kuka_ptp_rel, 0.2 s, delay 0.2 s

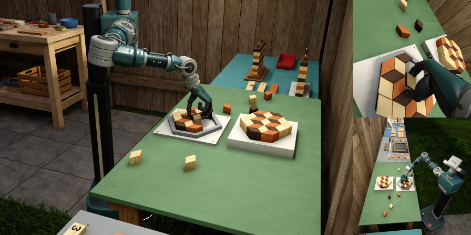R joints 61 97 -74 116 82 -54 14, 394 -397 55, -25 -4 -97, 96 15 -25, 44, tips 15 18 124, 24 76 126, 7 76 125, -10 41 62, -22 39 57. Torso joints 681. Base. Camera 297 -1747 650, 1 91 -41, 100 0 1

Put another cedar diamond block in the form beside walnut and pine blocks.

PTP_REL {A1 -0.10, A2 0.17, A3 -0.09, A4 0.23, A5 -0.10, A6 0.19, A7 0.11}
GRIP(44.0)
SET_ring({ring_x 0.0, ring_y 0.0, ring_z 0.9})
